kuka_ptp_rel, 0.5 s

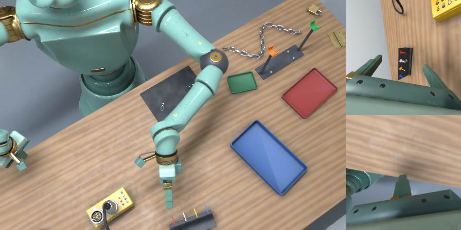R joints -50 133 56 103 133 -90 -155, 505 -267 105, -1 -1 -100, 75 -66 0, 0. L joints 102 41 -90 88 74 -68 -19, 714 221 157, 73 -6 -68, -67 7 -74, 110. Torso joints 258. Base. Camera 829 217 1262, -32 5 -95, 15 99 0

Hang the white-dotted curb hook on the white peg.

END
